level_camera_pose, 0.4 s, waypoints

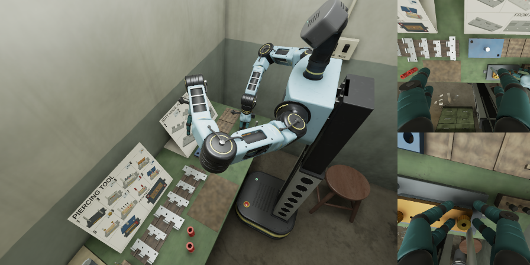R 224 935 844, 1 100 0, 30 0 95, 33, tips 19 -24 131, 19 24 130, -19 24 131, -19 -24 131. L -47 640 608, 0 100 0, 49 0 87, 112, tips 19 66 131, 19 -66 131, -19 -66 131, -19 66 131. Base. Camera 1002, -6 75 66, 100 8 0
R556734461501600500530500595033t500500500i500500500m500500500r500500500 L488660402500600500549500587112t500500500i500500500m500500500r500500500 B500500500

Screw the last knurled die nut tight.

R557734456501600500428501570030t500501500i500499501
